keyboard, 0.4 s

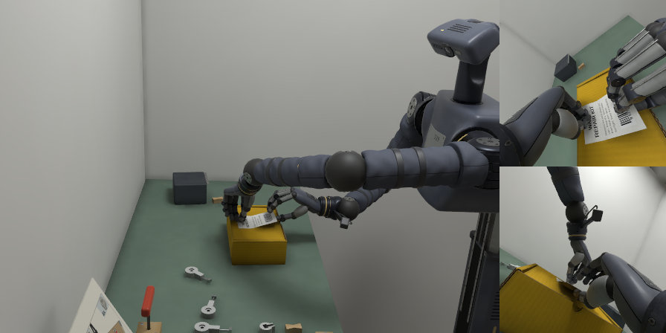R 102 722 1549, -86 50 -8, -49 -87 -5, 18, tips 15 30 125, 21 62 125, 3 62 126, -12 63 122, -28 65 109. L 6 739 1547, -7 100 5, 35 7 -93, 0, tips 12 -42 121, 22 -46 124, 3 -49 124, -12 -51 122, -27 -53 109. Base. Camera 1678, 1 35 94, 100 -4 0

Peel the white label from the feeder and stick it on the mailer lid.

R> d13 r1 w1 x1 thumb 1 0 0 L> thumb 4 -24 -12 index -2 14 -7 middle 1 7 -3
